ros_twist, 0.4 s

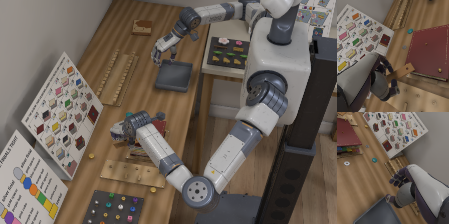R 455 -263 173, 0 0 -100, 87 50 0, 31, tips 15 24 124, 21 70 126, 4 70 125, -12 70 121, -27 72 109. L 517 169 99, 0 0 -100, -68 74 0, 10, tips 17 -29 107, 18 -63 109, 6 -45 63, -10 -43 56, -22 -42 51. Base. Camera 230 1342 1325, 9 -75 -66, -98 -17 6

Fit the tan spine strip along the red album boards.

right_twist: {linear: {x: 0.000, y: 0.000, z: 0.000}, angular: {x: 0.00, y: 0.00, z: 0.00}}
right_gripper: {position: 0.031}
right_thumb: {thumb_x: 0.000, thumb_y: 0.000, thumb_z: 0.000}
right_index: {index_x: 0.000, index_y: 0.000, index_z: 0.000}
right_middle: {middle_x: 0.000, middle_y: 0.000, middle_z: 0.000}
right_ring: {ring_x: 0.000, ring_y: 0.000, ring_z: 0.000}
right_little: {little_x: 0.000, little_y: 0.000, little_z: 0.000}
left_twist: {linear: {x: -0.098, y: -0.094, z: -0.002}, angular: {x: 0.01, y: -0.01, z: -1.12}}
left_gripper: {position: 0.000}
left_thumb: {thumb_x: 0.000, thumb_y: 0.000, thumb_z: 0.000}
left_index: {index_x: 0.000, index_y: 0.000, index_z: 0.000}
left_middle: {middle_x: 0.000, middle_y: 0.000, middle_z: 0.000}
left_ring: {ring_x: 0.000, ring_y: 0.000, ring_z: 0.000}
left_little: {little_x: 0.000, little_y: 0.000, little_z: 0.000}
cmd_vel: {linear: {x: 0.000, y: 0.000}, angular: {z: 0.000}}
